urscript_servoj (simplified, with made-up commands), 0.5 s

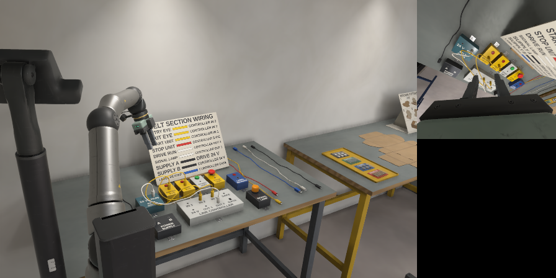R joints 12 43 -27 59 -2 86 -78, 564 -328 255, -24 -25 -94, 71 -70 0, 36. Torso joints 515. Base. Camera -748 166 882, 79 -47 -39, -50 -87 3
servoj([0.2055, 0.7523, -0.4730, 1.0255, -0.0323, 1.4952, -1.3613])
rq_move(172)
set_torso([0.515])
set_base([0.000, 0.000, 0.0000])

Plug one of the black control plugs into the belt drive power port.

servoj([0.0069, 0.7832, -0.4614, 1.1071, -0.2696, 1.1951, -1.6681])
